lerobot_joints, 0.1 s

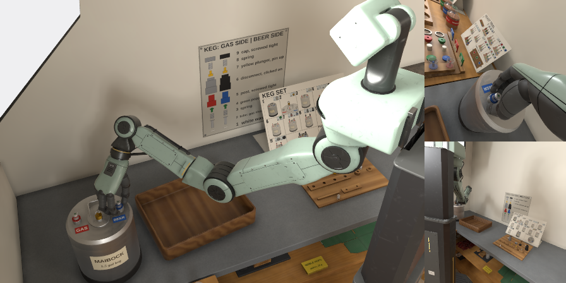R joints -13 45 69 38 -106 -72, 666 264 1022, 1 -1 -100, -16 99 -1, 29, tips 20 32 149, 30 80 150, 8 80 150, -13 48 79. Torso joints 699. Base. Camera -234 819 2115, 51 -58 -64, -76 -64 -3
{"j1.pos": -13.4, "j2.pos": 44.7, "j3.pos": 69.1, "j4.pos": 38.0, "j5.pos": -106.2, "j6.pos": -72.3, "grip.pos": 26, "thumb_x.pos": 19.7, "thumb_y.pos": 31.8, "thumb_z.pos": 148.5, "index_x.pos": 30.4, "index_y.pos": 80.4, "index_z.pos": 149.6, "middle_x.pos": 8.2, "middle_y.pos": 80.3, "middle_z.pos": 149.7, "ring_x.pos": -13.5, "ring_y.pos": 48.3, "ring_z.pos": 79.4, "t1.pos": 698.7, "forward.pos": 0.0, "left.pos": 0.0, "turn_left.pos": 0.0}

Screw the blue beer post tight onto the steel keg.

{"j1.pos": -13.7, "j2.pos": 49.7, "j3.pos": 59.2, "j4.pos": 39.4, "j5.pos": -110.3, "j6.pos": -85.2, "grip.pos": 22, "thumb_x.pos": 19.7, "thumb_y.pos": 34.8, "thumb_z.pos": 148.5, "index_x.pos": 30.4, "index_y.pos": 77.4, "index_z.pos": 149.6, "middle_x.pos": 8.2, "middle_y.pos": 76.3, "middle_z.pos": 149.7, "ring_x.pos": -13.4, "ring_y.pos": 48.3, "ring_z.pos": 79.5, "t1.pos": 698.6, "forward.pos": 0.2, "left.pos": 0.0, "turn_left.pos": 0.0}
